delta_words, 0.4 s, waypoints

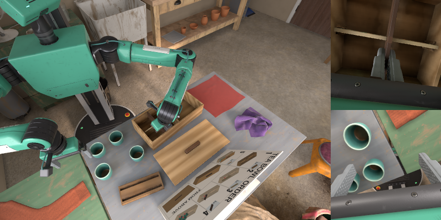R -372 627 239, 0 100 0, -94 0 -33, 110. L -47 738 450, -20 95 24, 76 0 65, 5. Base. Camera 800, -2 80 60, 100 3 0

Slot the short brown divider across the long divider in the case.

R right 0 L down 24 tipaway 0 close 5 B500500500
